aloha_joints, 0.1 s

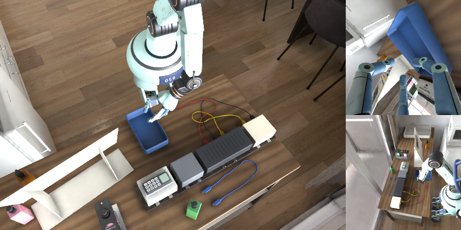R joints 7 23 139 -83 50 52, 279 -234 113, -7 -77 -64, 93 19 -33, 44, tips 0 -30 147, 26 15 147, -26 15 147. Torso joints 280. Base. Camera 882 -468 1190, -44 26 -86, 50 87 0
[0.128, 0.409, 2.423, -1.454, 0.869, 0.900, 0.31, 0.000, -0.030, 0.147, 0.026, 0.015, 0.147, -0.026, 0.015, 0.147, 0.280, 0.000, 0.000, 0.000]

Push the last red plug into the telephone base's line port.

[0.050, 0.406, 2.436, -1.324, 0.843, 0.613, 0.31, 0.000, -0.030, 0.147, 0.026, 0.014, 0.147, -0.026, 0.015, 0.147, 0.280, 0.000, 0.000, 0.000]
